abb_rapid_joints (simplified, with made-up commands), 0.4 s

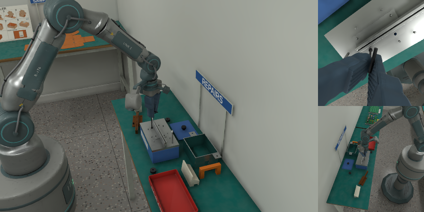R joints -23 31 105 1 45 -117, 522 213 162, 0 1 -100, -64 -76 0, 3. Torso joints 195. Base. Camera 438 -901 898, 9 84 -53, 99 -13 -3
MoveAbsJ [-23.1,30.7,104.6,0.8,44.6,-117.3], v10, fine, tool0;
g_MoveTo 2.7;
Set_torso [195.0];
Set_base [0.0,0.0,0.0];

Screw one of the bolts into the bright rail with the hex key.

MoveAbsJ [-23.2,30.4,105.1,1.0,44.1,-63.1], v10, fine, tool0;
g_MoveTo 0.2;
